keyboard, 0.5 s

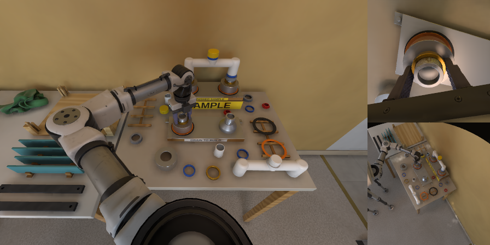R -6 535 496, 0 100 0, 88 0 47, 57. Base. Camera 1419, 0 75 66, 100 0 0

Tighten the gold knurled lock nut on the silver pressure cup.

> e27 x6
